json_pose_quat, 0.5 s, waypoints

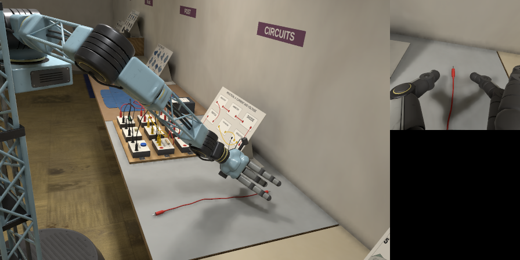R 566 -722 76, 67 -47 -57, -47 -87 15, 70, tips 0 -48 174, 30 125 157, 0 46 176, -30 125 157. Base. Camera -431 -1201 712, 72 58 -39, 65 -75 8
{"arm": {"position": [0.566, -0.722, 0.076], "rotation": [0.177, 0.867, -0.186, 0.426], "gripper": 0.070, "thumb": [0.000, -0.048, 0.174], "index": [0.030, 0.125, 0.157], "middle": [0.000, 0.046, 0.176], "ring": [-0.030, 0.125, 0.157]}, "base": [0.000, 0.000, 0.000]}

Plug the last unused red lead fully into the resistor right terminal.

{"arm": {"position": [0.574, -0.728, 0.063], "rotation": [0.174, 0.869, -0.181, 0.427], "gripper": 0.044, "thumb": [0.000, -0.034, 0.158], "middle": [0.000, 0.031, 0.160]}}
